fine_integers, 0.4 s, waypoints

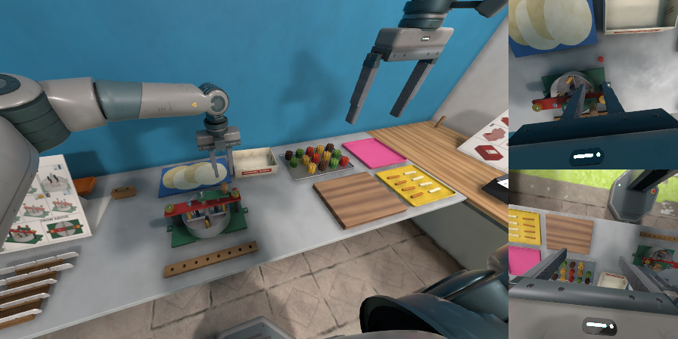R 442 -428 418, 0 0 -100, 0 100 0, 128. L 605 -46 178, -1 0 -100, 0 -100 0, 40. Base. Camera 135 -26 597, 72 -21 -67, -28 -96 0
44195,-42848,41789,-3,-31399,-25,12800,60487,-4620,17817,-31377,47,133,4018,0,0,0

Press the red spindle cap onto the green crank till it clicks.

44184,-42828,41798,-2,-31397,-30,12800,65234,-8245,9020,-31401,43,6,4018,-1,5,-2
